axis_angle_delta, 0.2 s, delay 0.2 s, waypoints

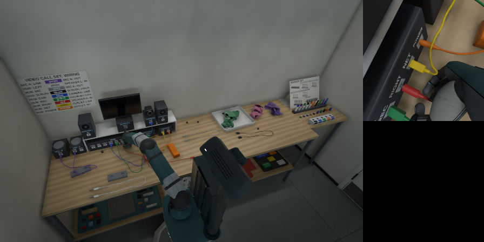R 326 -699 38, 68 -47 -56, -66 -5 -75, 11, tips 17 29 107, 17 65 108, 6 43 75. Base. Camera 263 490 1282, -27 -70 -66, -94 33 3

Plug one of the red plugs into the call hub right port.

position: 0.0 0.3 0.0; rotation: 0.94 0.20 -0.28 0.1; gripper: 0.9; thumb: 0.0 0.2 0.0; index: 0.0 -0.3 0.0; middle: 0.0 0.0 0.0
